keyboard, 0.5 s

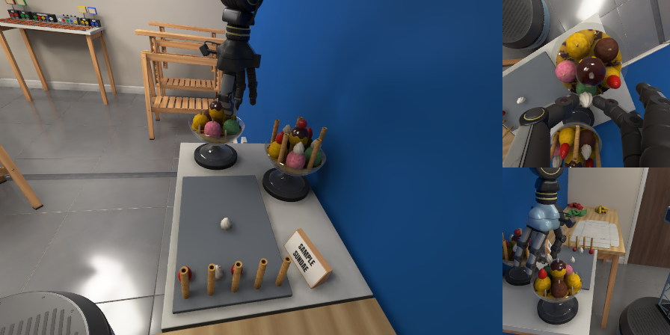R -23 259 649, 1 100 1, 34 -1 94, 21, tips 0 -24 176, 30 95 176, 0 21 178, -30 96 176. Camera 462, 7 59 81, 99 -12 0

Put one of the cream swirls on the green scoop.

> f17 x15
